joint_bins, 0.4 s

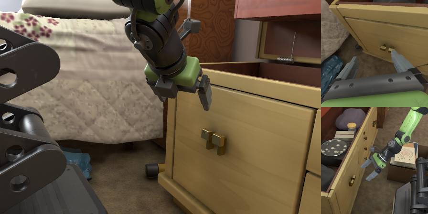R joints 53 103 26 89 -24 -11 86, 460 -53 427, 63 41 -66, 51 -86 -4, 94. Torso joints 18. Camera 117 -492 552, 52 81 -26, 85 -53 3

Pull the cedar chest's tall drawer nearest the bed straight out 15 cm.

116 149 148 104 155 86 167 255 128
